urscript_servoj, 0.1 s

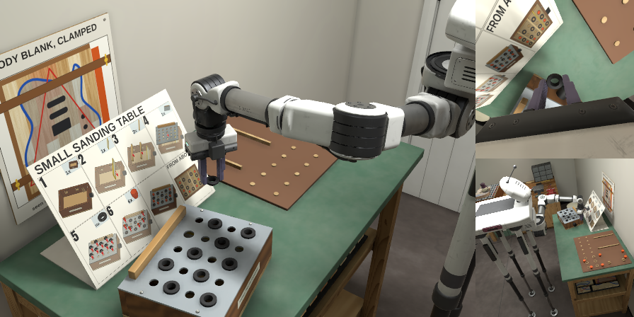R joints -84 106 97 100 75 80 18, 666 295 987, 1 0 -100, -52 -85 0, 31. Torso joints 688. Base. Camera 19 1117 1758, 47 -68 -57, -82 -57 0
servoj([-1.4687, 1.8487, 1.7010, 1.7375, 1.3177, 1.3961, 0.3172])
rq_move(183)
set_torso([0.688])
set_base([0.000, 0.000, 0.0000])

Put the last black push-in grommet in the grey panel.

servoj([-1.5287, 1.8453, 1.6959, 1.6610, 1.3113, 1.4217, 0.4491])
rq_move(255)
